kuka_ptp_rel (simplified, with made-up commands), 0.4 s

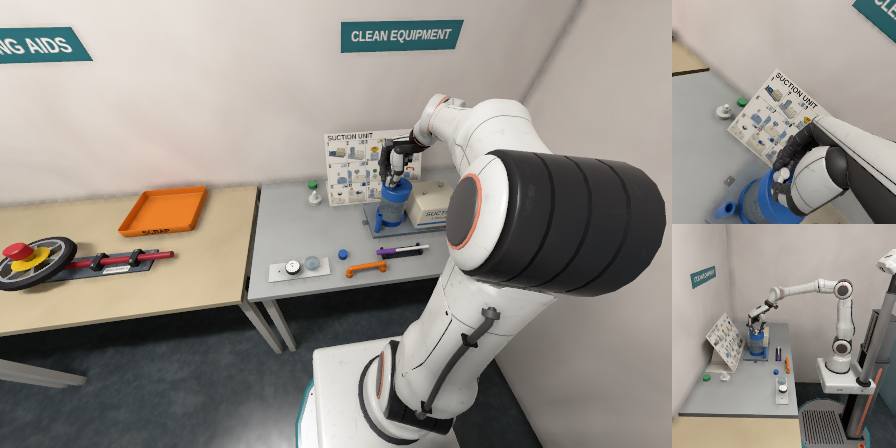R joints 20 4 103 11 49 -53, 627 -127 223, 0 0 -100, 99 11 0, 20, tips 20 45 176, 33 82 178, 8 90 178, -15 61 79, -31 59 72. Torso joints 465. Base. Camera 20 145 691, 67 -9 -74, -14 -99 0

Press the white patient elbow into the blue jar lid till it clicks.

PTP_REL {A1 0.08, A2 0.12, A3 0.11, A4 0.49, A5 -0.03, A6 -0.89}
GRIP(24.6)
SET_thumb({thumb_x 0.5, thumb_y -11.7, thumb_z 2.3})
SET_index({index_x 0.4, index_y 4.7, index_z 0.7})
SET_middle({middle_x -0.1, middle_y 9.4, middle_z 2.7})
